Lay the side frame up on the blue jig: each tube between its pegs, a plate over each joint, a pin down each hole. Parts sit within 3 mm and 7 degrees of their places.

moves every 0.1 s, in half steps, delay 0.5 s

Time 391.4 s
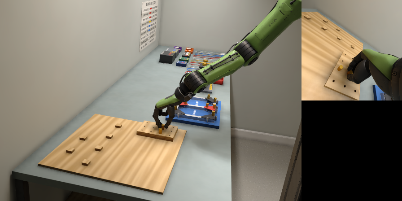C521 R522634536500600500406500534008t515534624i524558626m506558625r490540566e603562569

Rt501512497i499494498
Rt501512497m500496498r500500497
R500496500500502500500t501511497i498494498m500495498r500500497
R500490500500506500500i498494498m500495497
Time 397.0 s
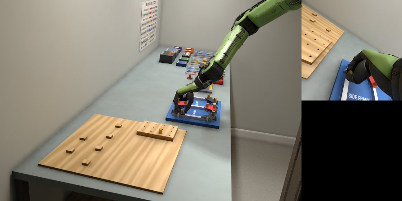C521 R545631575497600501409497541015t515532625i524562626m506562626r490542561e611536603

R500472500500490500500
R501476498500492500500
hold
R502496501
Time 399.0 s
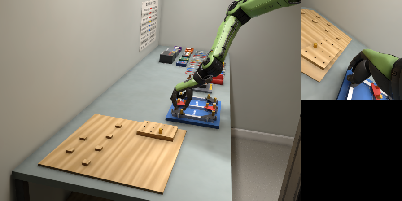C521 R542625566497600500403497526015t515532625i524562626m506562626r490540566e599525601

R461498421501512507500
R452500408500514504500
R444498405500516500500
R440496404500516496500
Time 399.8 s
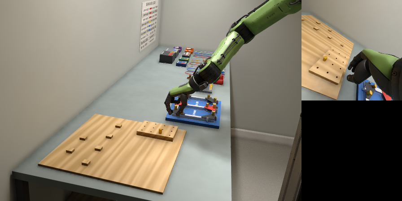C521 R532625547492600501407492536015t515532625i524562626m506562626r490540566e603543591

R491512490497502497500
R498508499
hold
R500500500500500500500
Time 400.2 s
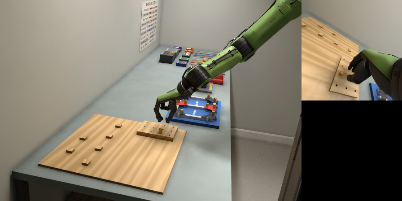C521 R521626530498600501411497545015t515532625i524562626m506562626r490540566e599558569

hold
hold
hold
R500498500
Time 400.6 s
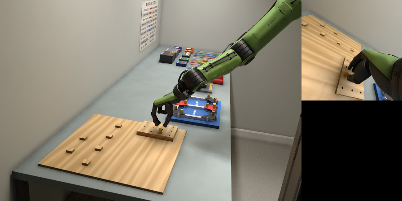C521 R520628527500600500411500546015t515532625i524562626m506562626r490540566e597560562

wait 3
R499510497500492500500
R499522497500484500500
R501526498500482500500
R500524500500484500500
R500518500500488500500
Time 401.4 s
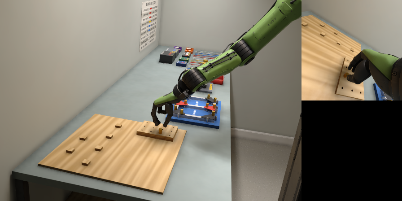C521 R520628527500600500411500546015t515532625i524562626m506562626r490540566e597560562

R500510500
R501504498500498500500
hold
hold
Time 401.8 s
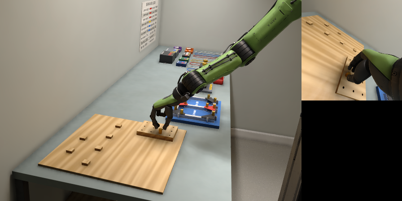C521 R519631527500600500408500539015t515532625i524562626m506562626r490540566e598561562

hold
Rt500506500i500494500m500494500
hold
Rt500505500i500493500m500494500
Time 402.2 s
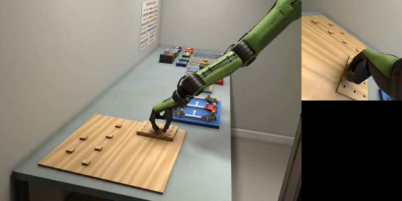C521 R519634527500600500406500533015t515532625i524562626m506562626r490540566e599561562

Rt500501500i500495500
Rt501507498i499496498m500497498
Rt502513495i498495497m499496497r500500497
Rt502517494i498494497m499494497
Rr500500497
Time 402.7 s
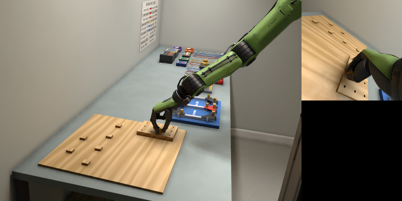C521 R519634527500600500406500533007t515535625i524557626m506558626r490540566e599561562

Rt502514495i499492497m500493497r500500497
hold
R500496500500502500500r500500497
R500490500500506500500
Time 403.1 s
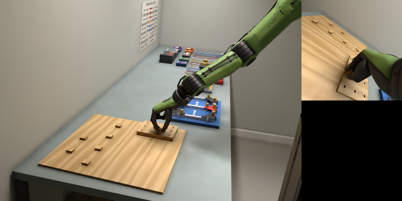C521 R519634527500600500406500533004t515537624i524556626m506556625r490540564e599561562

R500482500500510500500r500501497
R500478500500512500500
R500472500500516500500
R503464499500520500500r500501499
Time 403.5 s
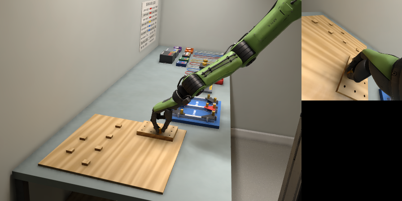C521 R519634527500600500406500533003t515538624i525556625m506556625r490540560e599561562

R517456507501522503500
R544448520505518504500
R569456537505516504500r500501499
R583472550502518505500
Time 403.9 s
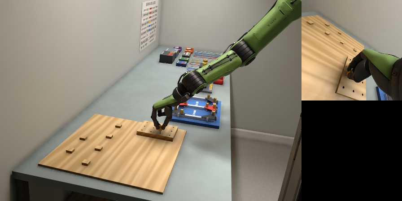C521 R519630527500600500408500540003t515538624i525556625m506556625r490541557e598561562

R586488558502520505500
R585496561503518503500
R584500563501518503500
R582500564501518503500
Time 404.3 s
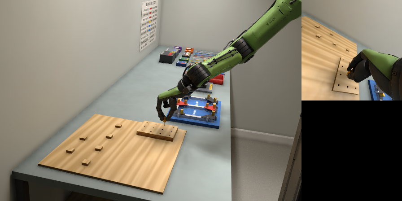C521 R525621529498600502415497553003t515538624i525556625m506556625r490542557e598559567

R581502566501518503500
R580504568501518503500
R580508568500518500500
R576514566501518498500
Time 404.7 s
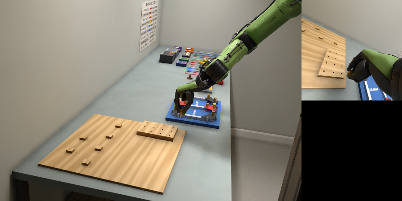C521 R542618542495600504423494563003t515538624i525556625m506556625r490543556e605553582

R564522559502516496500
R542530546500512496500
R523532529500508496500
R511524515499504497500
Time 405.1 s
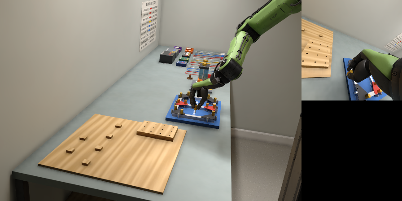C521 R559618556493600505432492573003t515538624i525556625m506556625r490543556e610544594

R504514506499502497500t502513496i497492497
hold
hold
hold
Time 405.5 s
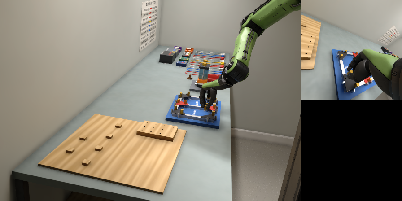C521 R570623567495600505440493579003t515538624i525556625m506556625r490543556e616538601

hold
hold
hold
hold
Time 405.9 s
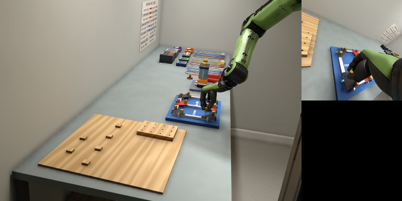C521 R571625569497600504441494580004t515537624i524556625m506556625r490543556e618539601

R499506497503508499500
R497514497505514498500
R498516495504514500500
R499516497503512499500
R500516500500512500500
R502518501500510500500
R500514500500508500500
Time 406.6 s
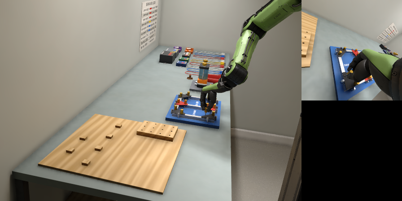C521 R571626568497600506443494582004t515537624i524556625m506556625r490543556e618540600

R500508500500506500500
hold
hold
R500500500
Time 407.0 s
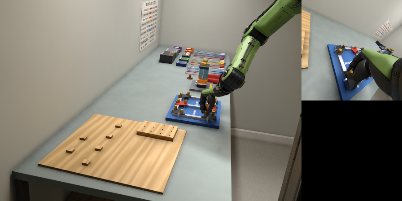C521 R571630568498600508451493587004t515537624i524556625m506556625r490543556e620546596

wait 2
R501500498t501507498i499496499m500497499
Rt500499500i500499500m500499500
Rt500498500i500501500m500501500
Rt500498500i500503500m500503500
Rt500497500i500504500m500504500
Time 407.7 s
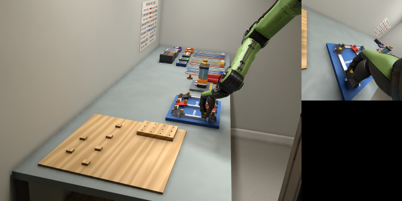C521 R571632568499600508454493588004t515537624i524556625m506556625r490543556e621548594

Ri500504500m500504500
hold
Rm500502500r500498504
Rr500497506
Rr500497507
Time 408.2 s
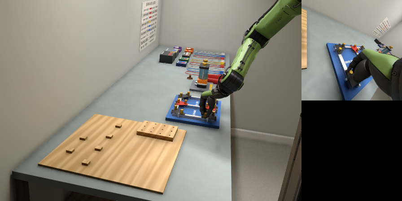C521 R571632568499600507454493588008t515534625i524558626m506557626r490543556e621549594

Rr500499506
hold
Rr500501502
hold
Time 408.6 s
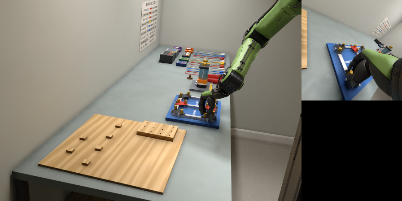C521 R571632568499600507454493588014t515532625i524562626m506562626r490542558e621549594

Rr500500501
R500496500500498500500
R500490500500494500500
R500482500500490500500
R500478500500486500500
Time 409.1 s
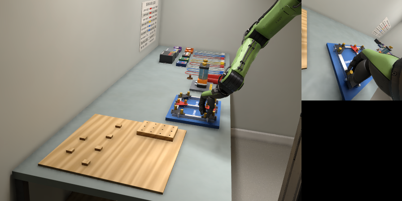C521 R571632568499600508454493588015t515532625i524562626m506562626r490540565e621549594

R500472500500482500500t500492500i500507500m500507500
R500464500500478500500
R518458503500484500500
R547458507500498500500
R576458510500512500500
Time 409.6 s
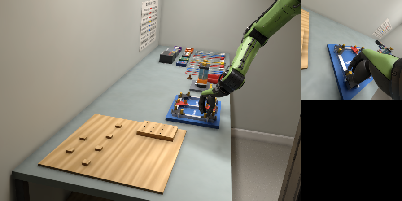C521 R571630568498600507451493587015t515532625i524562626m506562626r490540566e620547596

R592458512500522500500
R586464512500524500500
R567472511500520500500
R547482507500514500500
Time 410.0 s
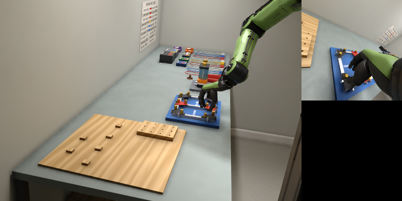C521 R572623568497600507440492579029t515525625i524568626m506569626r490540566e617538601

R529490503501510498500
R514496502
hold
R502500501500500500500
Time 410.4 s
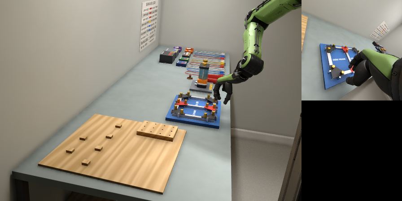C521 R589614571498600507450493586030t515524625i524569626m506569626r490540566e622532606

hold
hold
hold
hold
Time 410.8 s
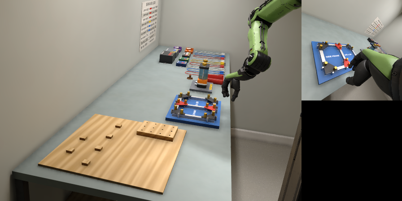C521 R595611572499600508457493590030t515524625i524569626m506569626r490540566e626531607

hold
hold
hold
hold
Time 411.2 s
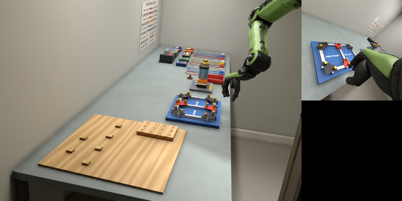C521 R596611572499600508457493590030t515524625i524569626m506569626r490540566e626531608

hold
hold
hold
